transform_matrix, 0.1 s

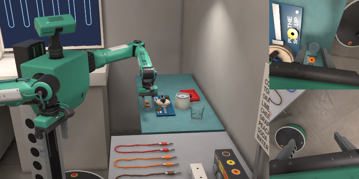R 424 -549 255, 0 0 -100, 0 -100 0, 110. L 456 288 29, 0 0 -100, -91 -41 0, 42. Base. Camera 1022 -1252 812, -36 85 -38, 92 38 -2
right matrix: 1.000 -0.001 -0.002 0.424 -0.001 -1.000 0.001 -0.549 -0.002 -0.001 -1.000 0.255; gripper: 0.110
left matrix: 0.410 -0.912 0.002 0.456 -0.912 -0.410 0.005 0.288 -0.003 -0.004 -1.000 0.029; gripper: 0.042
base: 0.000 0.000 0.000

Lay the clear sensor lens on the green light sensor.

right matrix: 1.000 -0.001 -0.001 0.424 -0.001 -1.000 0.000 -0.549 -0.001 0.000 -1.000 0.255
left matrix: 0.410 -0.912 0.004 0.457 -0.912 -0.410 0.003 0.288 -0.001 -0.005 -1.000 0.015
